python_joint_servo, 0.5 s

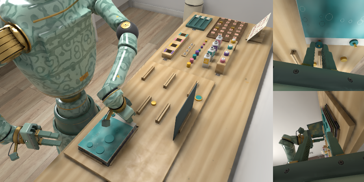R joints -49 14 26 124 143 -45 -6, 279 -318 91, 90 42 -11, -10 -4 -99, 40. L joints 88 -20 -108 56 119 -111 10, 453 -82 73, 8 33 -94, -97 25 1, 17. Torso joints 326. Base. Camera 820 -576 813, -39 61 -69, 86 52 -3
right.servo_j([-0.855, 0.252, 0.450, 2.156, 2.491, -0.783, -0.110])
right.gripper.move(0.040)
left.servo_j([1.544, -0.341, -1.883, 0.983, 2.069, -1.937, 0.167])
left.gripper.move(0.017)
torso.move(0.326)
base.move(0.000, 0.000, 0.000)

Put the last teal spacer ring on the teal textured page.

left.servo_j([1.524, -0.345, -1.890, 0.971, 2.046, -1.923, 0.157])
left.gripper.move(0.013)
